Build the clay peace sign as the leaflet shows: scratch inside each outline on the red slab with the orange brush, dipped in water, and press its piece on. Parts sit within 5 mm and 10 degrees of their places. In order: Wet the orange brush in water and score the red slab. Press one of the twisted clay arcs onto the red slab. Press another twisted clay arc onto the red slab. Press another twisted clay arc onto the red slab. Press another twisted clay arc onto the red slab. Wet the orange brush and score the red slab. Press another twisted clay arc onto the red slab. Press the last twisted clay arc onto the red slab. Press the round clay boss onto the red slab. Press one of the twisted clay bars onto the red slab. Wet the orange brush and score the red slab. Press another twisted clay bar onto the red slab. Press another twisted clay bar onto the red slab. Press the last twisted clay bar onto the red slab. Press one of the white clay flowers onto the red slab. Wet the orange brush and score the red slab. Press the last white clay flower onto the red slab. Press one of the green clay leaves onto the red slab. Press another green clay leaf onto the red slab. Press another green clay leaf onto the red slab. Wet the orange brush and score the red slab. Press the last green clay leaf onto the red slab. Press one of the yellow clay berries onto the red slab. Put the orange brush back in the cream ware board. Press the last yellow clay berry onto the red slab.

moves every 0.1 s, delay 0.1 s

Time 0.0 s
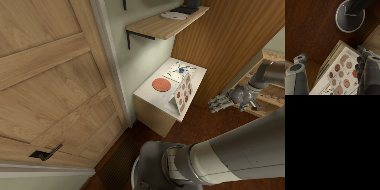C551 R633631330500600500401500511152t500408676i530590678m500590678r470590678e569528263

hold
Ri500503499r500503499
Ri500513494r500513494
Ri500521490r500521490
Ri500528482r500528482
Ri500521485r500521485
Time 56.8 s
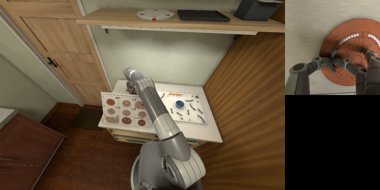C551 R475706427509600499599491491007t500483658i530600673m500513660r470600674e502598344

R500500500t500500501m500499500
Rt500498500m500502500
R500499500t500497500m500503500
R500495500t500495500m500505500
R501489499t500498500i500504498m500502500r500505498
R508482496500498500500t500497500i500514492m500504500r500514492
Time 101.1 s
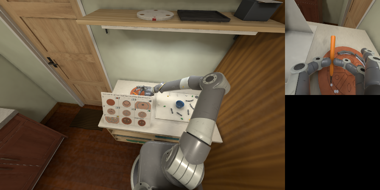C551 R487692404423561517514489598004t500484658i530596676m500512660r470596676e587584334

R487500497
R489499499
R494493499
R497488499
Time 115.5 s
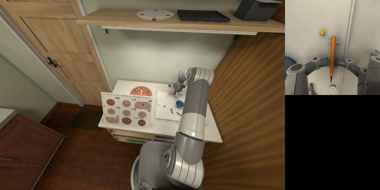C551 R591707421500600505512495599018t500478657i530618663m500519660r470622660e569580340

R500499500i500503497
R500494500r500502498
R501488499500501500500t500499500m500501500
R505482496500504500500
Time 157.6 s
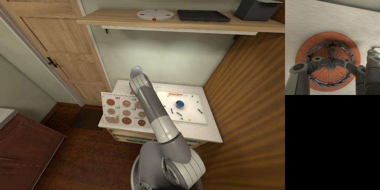C551 R496700433513599511599488490007t500483658i530611668m500513661r470599674e497588338

R501508500
R501509500
R500507500
R500505500
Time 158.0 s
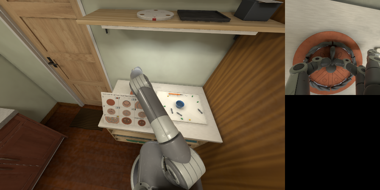C551 R496704433513599511599488490007t500483658i530611668m500513661r470599674e497590338

R500503500
R500501498
R500501497
R500501498497500500500
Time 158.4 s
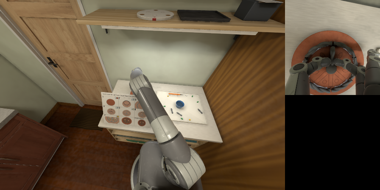C551 R496705433513599511599488490007t500483658i530611668m500513661r470599674e496590338

R500501500495500501500
R501502501494500501500
R500502500494500500500
R500502500495500500500
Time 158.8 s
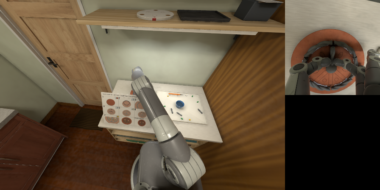C551 R496705433513599503599488491007t500483658i530611668m500513661r470599674e499596342

R500503500496500501500
R501503500
R501503500
hold
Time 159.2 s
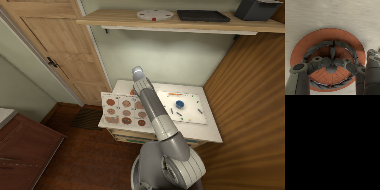C551 R496706433512599499599488491007t500483658i530611668m500513661r470600673e501599343

hold
R500501500t500502499m500497498
Rt500501500m500499500
R500500500t500498500m500502500
R501499500t500497500m500503500
R501494500t500495500m500504500
R502488500500499500500t500499500i500502499m500502500r500503498
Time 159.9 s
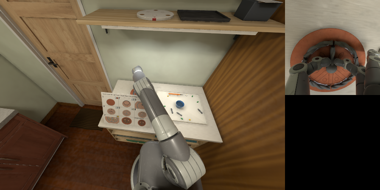C551 R496706432512599499599488491011t500481658i530611668m500515661r470600673e501598343

R509482499500496500500t500497500i500507494m500504500r500513493
R519480498500491500500r500518489
R534485496500484501500
R547493494499479501500t500499500i500507495r500513491
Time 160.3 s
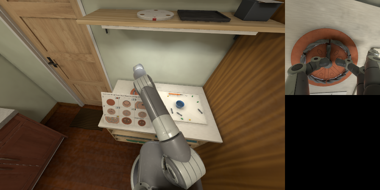C551 R502698432512599501599488502017t500479658i530613667m500519661r470613666e504588341

R555496493499475501500r500509493
R558496493499473501500i500513489
R560496492500473501500i500510491e543475501
R560497492499473501500
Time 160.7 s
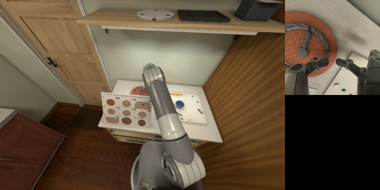C551 R527697429509599504591490540018t500478658i530619662m500520661r470623658e520576341

R560498492499473501500r500501499
R560499493499473501500i500503497
R560498493499473501500
R560499493499473501500i500503497
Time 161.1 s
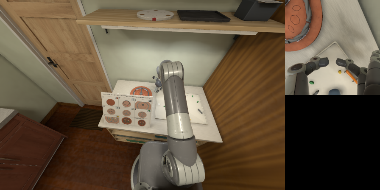C551 R553696426506600506567492574019t500478658i530621661m500520661r470624657e540571341

R560499493499473501500
R559500493498474501500i500503497
R553500494499476500500i500503497
R544500495499480500500
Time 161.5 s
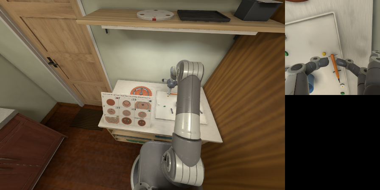C551 R579696422502600506532494595019t500478658i530619662m500520661r470624657e559572339

R530499496499486500500i500503497
R518500498500492500500i500503497
R508501499500496500500i500503497
hold
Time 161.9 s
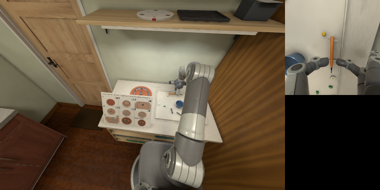C551 R590696421500600505513495599019t500478658i530617664m500520661r470625657e566573338

hold
hold
Ri500506495
hold
hold
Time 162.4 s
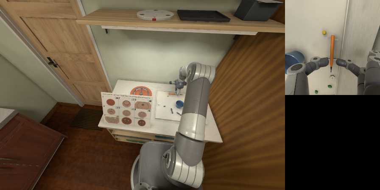C551 R591696421501600505512495599019t500478658i530616664m500520661r470625657e566573338

R501505500i500505496
R501512500i500505496
R501520501i500505496
R501523501i500504496
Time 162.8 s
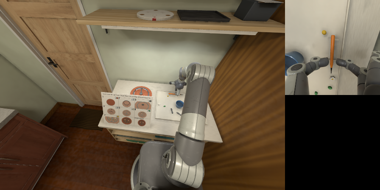C551 R591699421501600505512495599019t500478658i530621660m500520661r470625657e567576339

R500520500i500503497
R500512500
R500505499
hold
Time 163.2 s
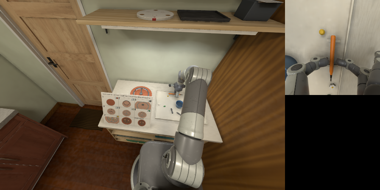C551 R591707421501600505512495599019t500478658i530624657m500520661r470625657e567580341

hold
Rt500504500m500495499
Rt500505500m500494499
hold
